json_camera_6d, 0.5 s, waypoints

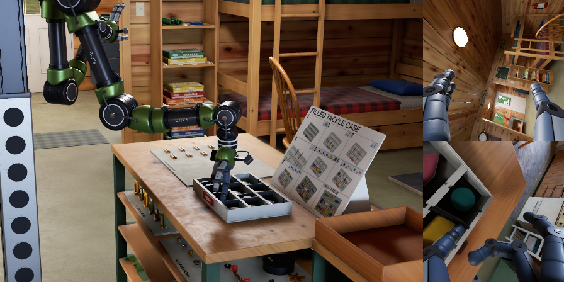R 18 154 1895, -22 90 -37, -25 -42 -87, 62, tips 0 -61 144, 12 59 147, -12 -22 98. L -385 -520 2818, 35 -51 78, 9 85 51, 126, tips 0 75 145, 12 -74 147, -12 -74 147. Base. Camera 718, 1 -97 -26
{"right": {"position": [0.018, 0.154, 1.895], "rotation": [0.944, 0.096, -0.315, -0.249, -0.418, -0.874], "gripper": 0.062, "thumb": [0.000, -0.061, 0.144], "index": [0.012, 0.059, 0.147], "middle": [-0.012, -0.022, 0.098]}, "left": {"position": [-0.385, -0.520, 2.818], "rotation": [0.932, 0.108, -0.347, 0.092, 0.853, 0.514], "gripper": 0.126, "thumb": [0.000, 0.075, 0.145], "index": [0.012, -0.074, 0.147], "middle": [-0.012, -0.074, 0.147]}, "base": [0.000, 0.000, 0.000]}

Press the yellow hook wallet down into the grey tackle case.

{"right": {"position": [0.022, 0.143, 1.900], "rotation": [0.944, 0.094, -0.316, -0.197, -0.607, -0.770], "gripper": 0.063, "thumb": [0.000, -0.061, 0.145], "index": [0.012, 0.059, 0.147], "middle": [-0.012, -0.022, 0.098]}, "left": {"position": [-0.385, -0.520, 2.818], "rotation": [0.932, 0.108, -0.347, 0.093, 0.853, 0.514], "gripper": 0.126, "thumb": [0.000, 0.075, 0.145], "index": [0.012, -0.074, 0.147], "middle": [-0.012, -0.074, 0.147]}, "base": [0.000, 0.000, 0.000]}
